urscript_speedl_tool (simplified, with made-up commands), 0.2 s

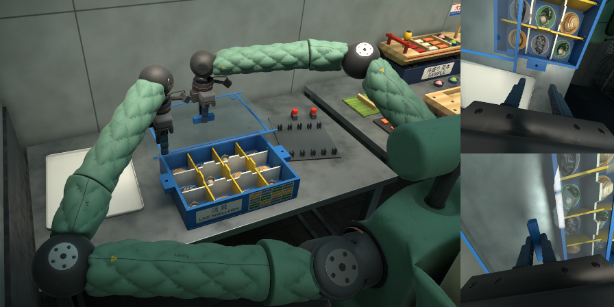R -68 775 1207, 0 100 0, 41 0 -91, 16. L -173 697 930, 0 100 0, 38 0 -92, 47. Base. Camera 929, 2 61 79, 100 -4 0

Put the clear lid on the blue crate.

right: speedl(in_tool([0.005, 0.239, 0.004, 0.00, 0.00, 0.00]), a=5)
right: rq_move(255)
left: speedl(in_tool([0.000, 0.000, 0.000, 0.00, 0.00, 0.00]), a=5)
left: rq_move(146)
set_base([0.000, 0.000, 0.00])
